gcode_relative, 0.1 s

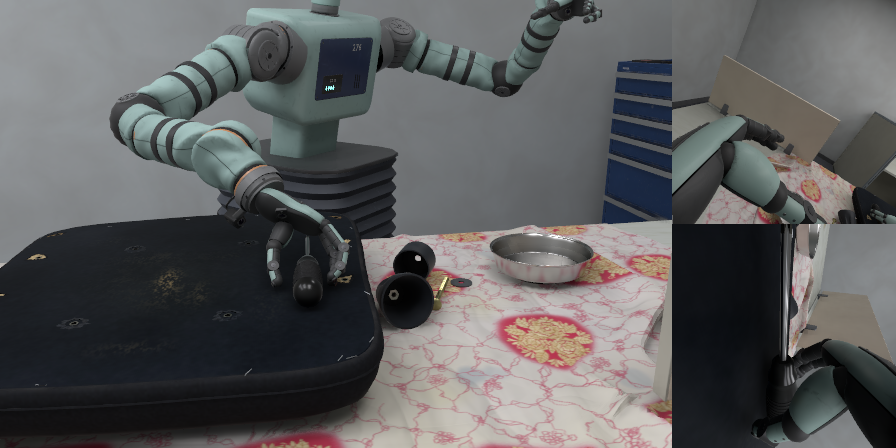R 533 -606 89, 49 -55 -68, 75 66 0, 52, tips 13 7 104, 17 71 105, 4 72 105. L 575 72 387, -12 -95 -29, -99 12 2, 81, tips 13 10 103, 18 -89 104, 3 -89 105. Camera 983 -1083 354, -61 73 -29, 77 63 -4

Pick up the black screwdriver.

T1 G91 G1 X1.4 Y-0.6 Z2.0 A0.0 B0.0 C0.0 S38.1
T1 M100 (thumb) 0.5 7.6 -1.0
T1 M100 (index) -0.4 -5.1 -0.5
T1 M100 (middle) 0.0 -2.6 -0.5
